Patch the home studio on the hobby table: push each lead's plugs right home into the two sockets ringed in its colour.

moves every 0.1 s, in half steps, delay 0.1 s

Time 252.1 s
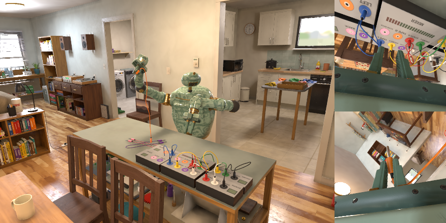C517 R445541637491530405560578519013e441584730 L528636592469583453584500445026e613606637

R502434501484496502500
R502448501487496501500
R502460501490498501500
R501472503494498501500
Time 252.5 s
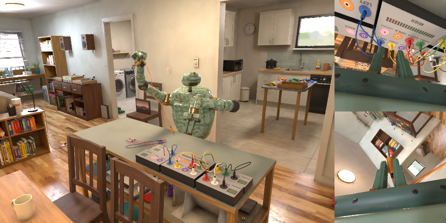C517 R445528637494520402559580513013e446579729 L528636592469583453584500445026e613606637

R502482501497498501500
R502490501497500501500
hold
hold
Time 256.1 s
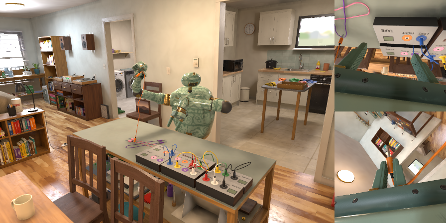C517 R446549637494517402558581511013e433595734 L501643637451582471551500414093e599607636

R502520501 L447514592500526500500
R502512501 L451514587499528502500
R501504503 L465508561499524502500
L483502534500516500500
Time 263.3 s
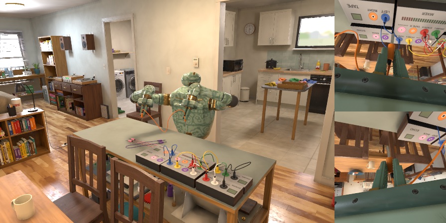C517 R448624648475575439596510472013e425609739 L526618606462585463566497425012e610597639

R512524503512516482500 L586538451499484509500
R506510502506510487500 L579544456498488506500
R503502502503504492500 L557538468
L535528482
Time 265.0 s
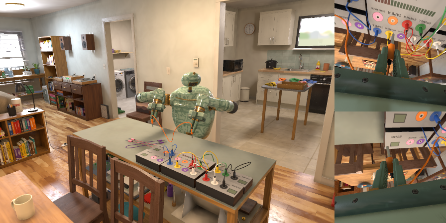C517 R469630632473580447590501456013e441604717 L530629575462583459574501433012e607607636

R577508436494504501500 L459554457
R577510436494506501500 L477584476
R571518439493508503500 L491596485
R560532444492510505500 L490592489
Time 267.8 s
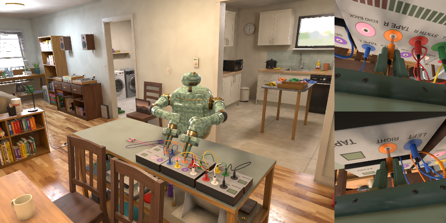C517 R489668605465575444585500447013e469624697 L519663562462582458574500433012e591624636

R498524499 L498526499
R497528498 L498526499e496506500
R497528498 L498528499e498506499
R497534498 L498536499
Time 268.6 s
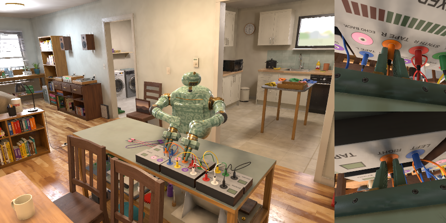C517 R490674605464573442585500447013e470627697 L519669562461581456574500433013e591627636

hold
R498518499 L498520499
R500508500 L500510500
R501502503 L502502501
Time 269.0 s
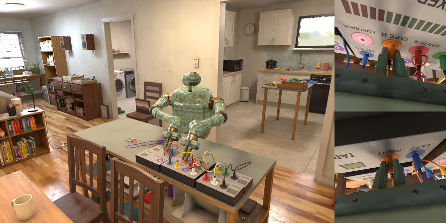C517 R490674605463573442585500447013e469627697 L519669562461581457574500433012e591627636

R501496503 L502496504
hold
hold
hold
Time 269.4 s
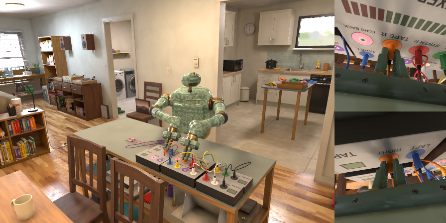C517 R490674605464574443585501447013e469627697 L519669562461582457574500433012e592627636

hold
R501498503501500498514 L502498504501500498514
hold
hold
hold
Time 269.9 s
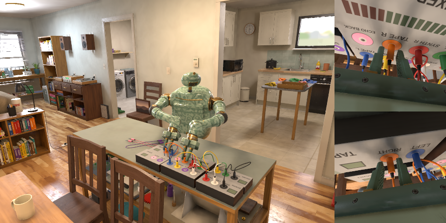C517 R490673606464575444585500447027e469627697 L519669562462582458574500433026e592626636

hold
hold
R502498504 L501496503
R507484514 L508484510
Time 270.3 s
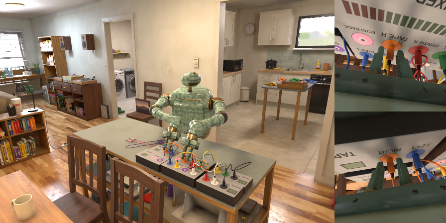C517 R490673606465575444585500447027e469627697 L519669562462582458574500433026e592626636

R514466523 L517466518
R522446536 L526444529
R528430545e484452506 L533430538
R528422549 L536422540502500501500
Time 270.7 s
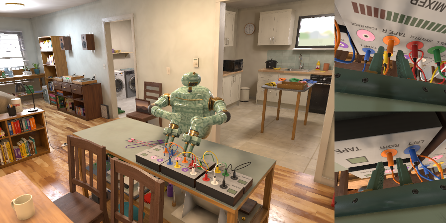C517 R493667610465575444585500447027e467623698 L522662566462582458574499433026e599623635

R526422548 L536422540e556458505
R526422545 L536424540
R525426542 L534428539
R522442533 L525442531
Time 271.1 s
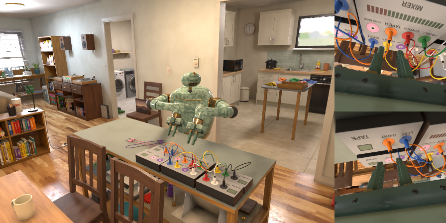C517 R498650620465575443585500447027e464612700 L530645574462582457574500433026e611615636

R515460521 L517462521
R506482509 L508484510
R502494504
hold
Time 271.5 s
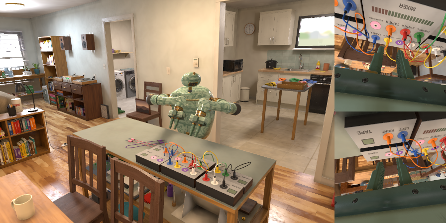C517 R502641625465575444585500447027e464605701 L534636579461582458574500433026e615611637

hold
B500499500
B498492501
L499498502 B495479502
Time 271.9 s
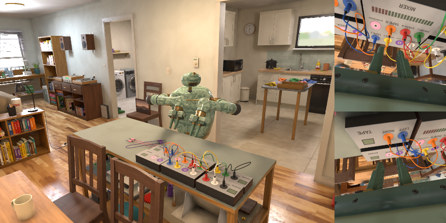C517 R502641625465575444585500447027e464605701 L534636579462582458574500433026e615611637

B493466502
R494496506 B491455503
B490450504
B489451504
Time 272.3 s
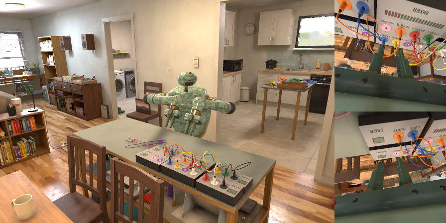C517 R492641633465575444585500447027e454605709 L525636588462582458574500433026e605611646

B490456503
B493466503
B496479502
hold
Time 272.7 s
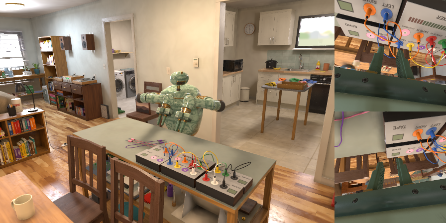C517 R478641645466575443586500448027e440605721 L511636600462582457575500434026e592611659

hold
hold
hold
hold
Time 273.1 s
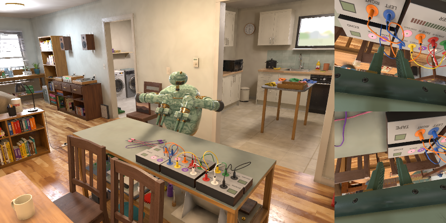C517 R478641646466575443586500448027e439605722 L511637601462582457575500434026e591611660

hold
hold
R501500503503504495500
R498504506509508489500
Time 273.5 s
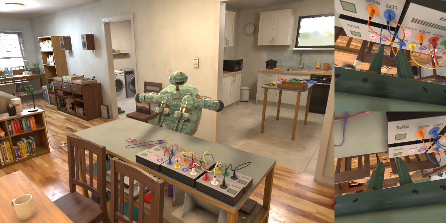C517 R477641646466575443586500448027e439605722 L511636601462582457575500434026e591611660

R497508508515512484500
R496512509519514479500
R494518513521516475500
R490520515521516475500
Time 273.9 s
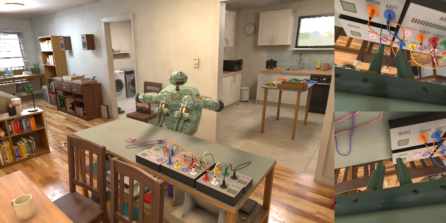C517 R477643647471584454581496441027e439605721 L511636601462582457575500434026e591611660

R490520515521516475500
R492522516521514475500
R492524516521514475500
R491524518521514475500
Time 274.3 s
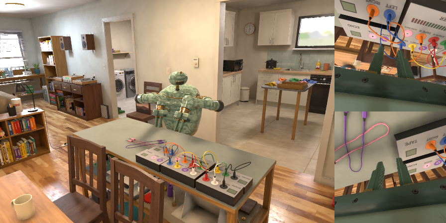C517 R475648651483594470572491431027e438607722 L511636601462582457575500434026e591611660

R489524517522512474500
R492526516522512474500
R492526516521512475500
R492526516521512475500
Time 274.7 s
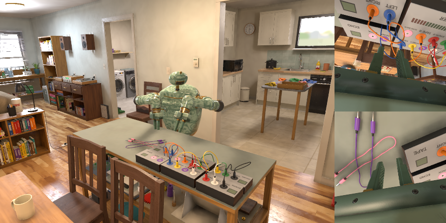C517 R473654654500599487563490423027e435611722 L511636601462582457575500434026e591611660

R492526516522512474500
R494526517522512474500
R495528516522510474500
R495528516520510473500
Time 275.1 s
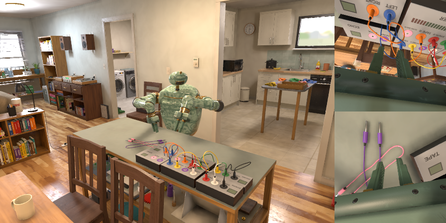C517 R471660657519598502553491416027e433616723 L511636601462582457575500434026e591611660

R496526517519512474500
R497528515519512474500
R500528514520510473500
R501530513518510471500e502546501
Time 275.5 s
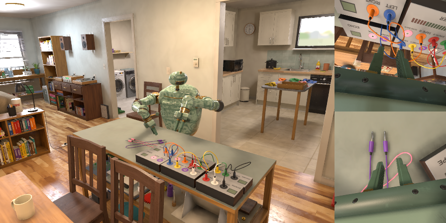C517 R471666661539591513544494410027e431623723 L511636601462582457575500434026e591611660

R504530512518510471500e503552502
R507530512517510473500e509550501
R509524508513508480500e509540501
R507514507509504487500e509526501
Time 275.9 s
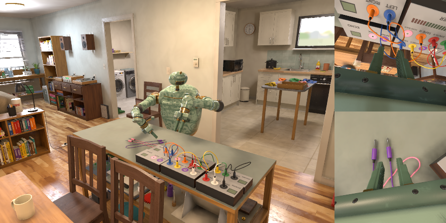C517 R471673663559578522536498407027e432633724 L511637601462582457575500434026e591611660

R504506505504502493500
R502502501
hold
hold
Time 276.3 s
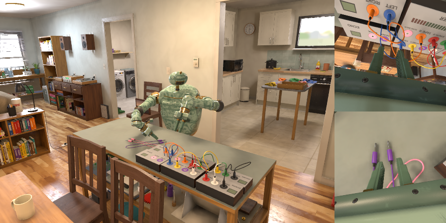C517 R473675664565573523534500406027e433637724 L511636601462582457575500434026e591611660

R511506505500502500500
R522514510e495526511
R527522513500502500500e497536512
R529528514499504502500
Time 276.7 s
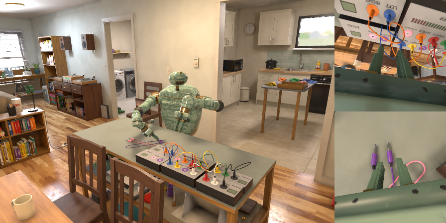C517 R475677665565573523533500406027e432639725 L511636601462582457575500434026e591611660

R526532512
R518532509500500500500
R511526505
R505518503
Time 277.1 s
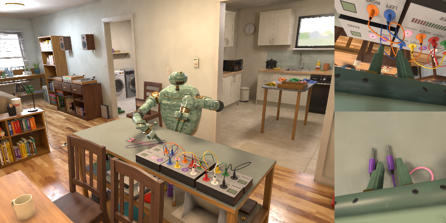C517 R480684667564573522532500405027e432646727 L511636601462582457575500434026e591611660

hold
hold
hold
R500502500
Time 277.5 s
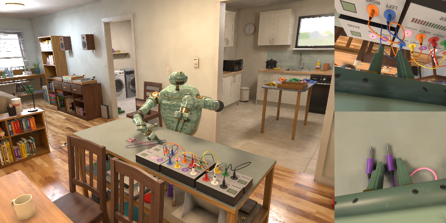C517 R481687667565573522532500405027e433647727 L511636601462582457575500434026e591611660

R500504500
R502502501
hold
hold
R502504501
R502506501
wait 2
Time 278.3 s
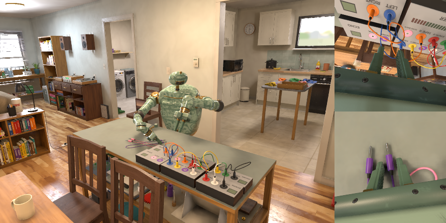C517 R481687667565573522532500405027e433647727 L511636601462582457575500434026e591611660

R503504502500502500500
R505502503500504500473
R508500503
R506500502
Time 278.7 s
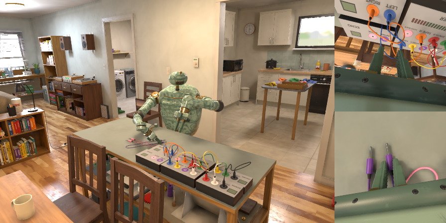C517 R481687667565573521531500405013e432647727 L510636601462582457575500434026e591611660

hold
hold
hold
R499498502499498502500
R496482502497496508500
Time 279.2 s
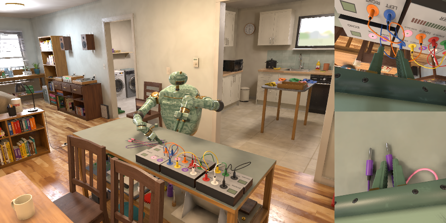C517 R481687667565573521531500405012e432648727 L511636601462582457575500434026e591611660

R493462503496492514500
R483438504493486522500
R471424505492480528500
R459418504490478530500
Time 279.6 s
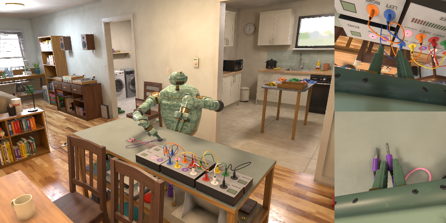C517 R478677668553582523538501408012e431641726 L511636601462582457575500434026e591611660

R453420506490480530500
R451422506492480531500
R446424506492480531500
R445422505489480531500
